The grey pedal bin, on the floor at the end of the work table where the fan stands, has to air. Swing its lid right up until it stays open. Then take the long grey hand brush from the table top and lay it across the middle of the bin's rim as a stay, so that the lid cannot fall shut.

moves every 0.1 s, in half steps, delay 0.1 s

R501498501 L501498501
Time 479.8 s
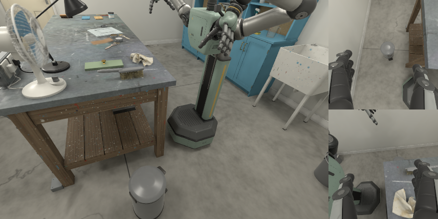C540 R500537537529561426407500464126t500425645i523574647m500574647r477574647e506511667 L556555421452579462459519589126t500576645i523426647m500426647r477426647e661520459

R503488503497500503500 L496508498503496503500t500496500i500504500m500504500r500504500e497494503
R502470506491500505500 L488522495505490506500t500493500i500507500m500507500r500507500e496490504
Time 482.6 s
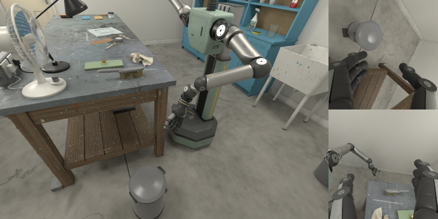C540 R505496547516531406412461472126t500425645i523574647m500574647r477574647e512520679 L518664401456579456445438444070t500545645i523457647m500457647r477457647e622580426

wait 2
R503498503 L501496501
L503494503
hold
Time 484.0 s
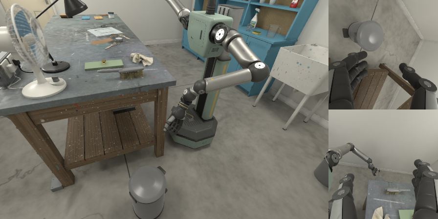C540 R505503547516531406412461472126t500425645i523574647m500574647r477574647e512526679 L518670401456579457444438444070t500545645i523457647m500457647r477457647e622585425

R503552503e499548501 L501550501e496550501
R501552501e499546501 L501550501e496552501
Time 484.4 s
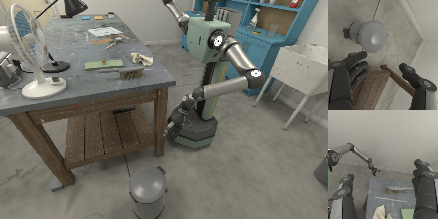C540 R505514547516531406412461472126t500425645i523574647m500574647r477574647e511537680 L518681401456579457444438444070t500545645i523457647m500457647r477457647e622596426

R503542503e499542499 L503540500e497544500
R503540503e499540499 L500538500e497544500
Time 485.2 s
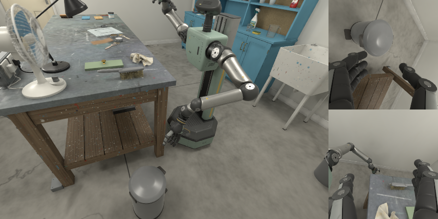C540 R505532547516532406412461472126t500425645i523574647m500574647r477574647e511555680 L518699401456579457444438444070t500545645i523457647m500457647r477457647e622614426

R501542501e499542499 L501542501e497546500
R501542501e499542499 L500542500e497546500
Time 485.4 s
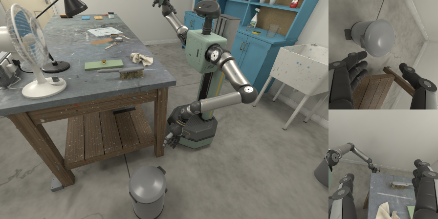C540 R505537547516531406412461472126t500425645i523574647m500574647r477574647e511560680 L518704401456579456444438444070t500545645i523457647m500457647r477457647e622619426

R501542501e500542500 L500542500e497546500
R503540503e499542499 L501540501e497546500
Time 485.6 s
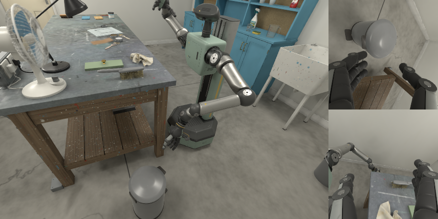C540 R505542547516531406412461472126t500425645i523574647m500574647r477574647e511564680 L518709401456579456444438444070t500545645i523457647m500457647r477457647e622623426

R503540503e499542499 L501538501e499544501
R501540501e499540499 L501538501e499544501
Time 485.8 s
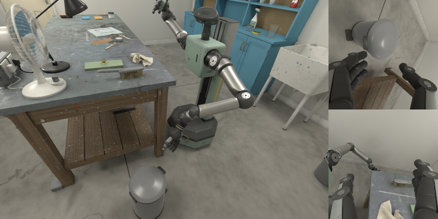C540 R505546547516531406412461472126t500425645i523574647m500574647r477574647e511569680 L518714401456579457444438444070t500545645i523457647m500457647r477457647e622628426

R500540503e499540499 L501538501e497544500
R503542503e500542500 L501542501e497544500
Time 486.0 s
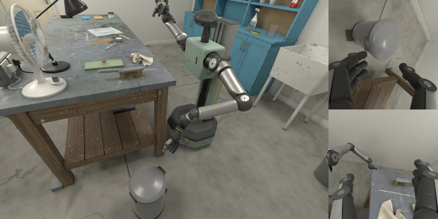C540 R505551547516531406412461472126t500425645i523574647m500574647r477574647e511573680 L518718401456579456444438444070t500545645i523457647m500457647r477457647e622633426

R503538503e499540499 L501538501e497542500
R501538501e499540499 L500536500e497542500
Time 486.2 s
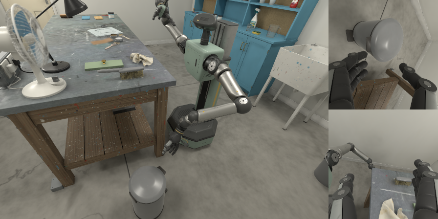C540 R505557547516531406412461472126t500425645i523574647m500574647r477574647e511580680 L518724401456579457444438444070t500545645i523457647m500457647r477457647e622640426

R501540501e499540499 L500538500e497544500
R501542501e500542500 L501540501e499546501
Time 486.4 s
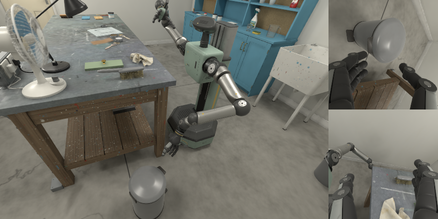C540 R505560547516531406412461472126t500425645i523574647m500574647r477574647e511583680 L518727401456579456444438444070t500545645i523457647m500457647r477457647e622642426

R503540503e500542500 L501540501e499544501
R503538503e499540499 L501538501e497542500
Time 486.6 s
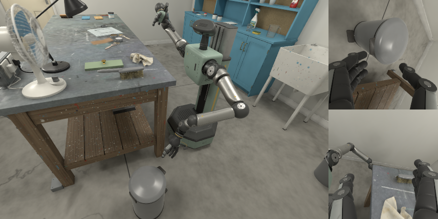C540 R505565547516531406412461472126t500425645i523574647m500574647r477574647e511587680 L518732401456579456444438444070t500545645i523457647m500457647r477457647e622646426

R501530501e499536496 L500530500e499538499
R501522501e499528496 L503520500e500532500
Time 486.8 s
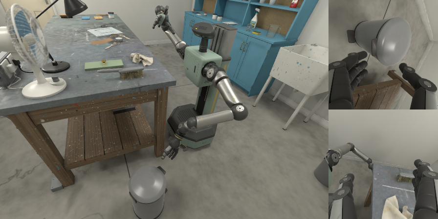C540 R505569547516531406412461472126t500425645i523574647m500574647r477574647e511594679 L518737401456579456444438444070t500545645i523457647m500457647r477457647e622653425

R501512501e500516497 L503512500e500520500
R503506503 L501504501e497506500
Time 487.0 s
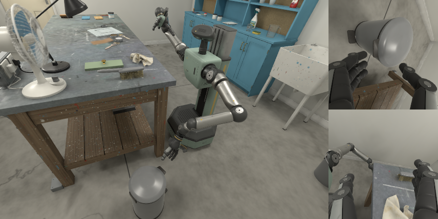C540 R505571547516531406412461472126t500425645i523574647m500574647r477574647e511595679 L518738401456579456444438444070t500545645i523457647m500457647r477457647e622654425

hold
R500500503
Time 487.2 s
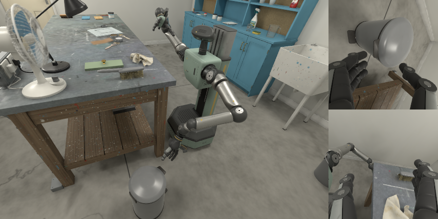C540 R505571547516532406412461472126t500425645i523574647m500574647r477574647e512596679 L518738401456579456444438444070t500545645i523457647m500457647r477457647e622655425

hold
hold
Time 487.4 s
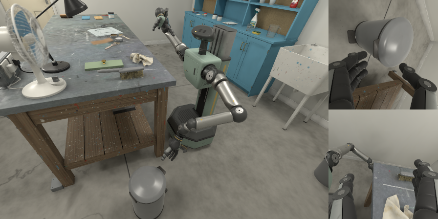C540 R505571547516531406412461472126t500425645i523574647m500574647r477574647e512596679 L518738401456579456444438444070t500545645i523457647m500457647r477457647e622655425

L497516497499500501500
L494536490496500504500
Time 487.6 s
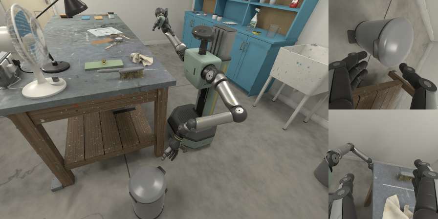C540 R505571547516531406412461472126t500425645i523574647m500574647r477574647e512596679 L518739401456578456445438444070t500545645i523457647m500457647r477457647e622655425

L488558484493500507500
L484570479490500509500
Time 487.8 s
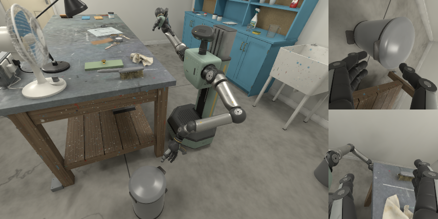C540 R505571548516531406412461472126t500425645i523574647m500574647r477574647e512596679 L517744399455577455446436446070t500545645i523457647m500457647r477457647e621657426

L483570475490500509500
L478562472492500509500
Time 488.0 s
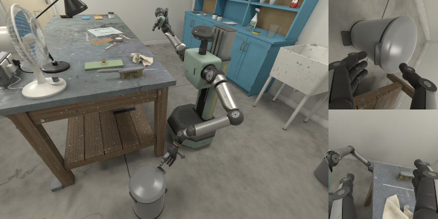C540 R505571547516532406412461472126t500425645i523574647m500574647r477574647e512596679 L515752397453574452448433448070t500545645i523457647m500457647r477457647e620663427

L472544469
L469522468497500503500
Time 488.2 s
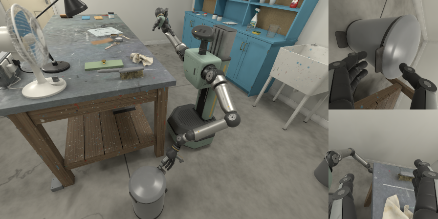C540 R505571547516532406412461472126t500425645i523574647m500574647r477574647e512596679 L512759393450572451449430449070t500545645i523457647m500457647r477457647e618669429

L473500473
L480482480
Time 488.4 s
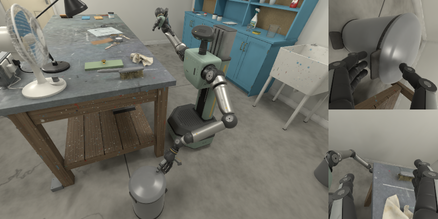C540 R505571547516532406412461472126t500425645i523574647m500574647r477574647e512596679 L509760390450571450450429450070t500545645i523457647m500457647r477457647e615673430

L488460487499500501500
L495446494497500503500
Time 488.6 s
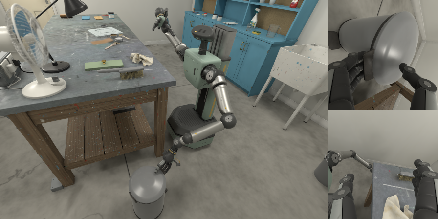C540 R505571547516532406412461472126t500425645i523574647m500574647r477574647e512596679 L507758388450571450450429450070t500545645i523457647m500457647r477457647e614673430

L493426493496498504500
L491416492496500504500
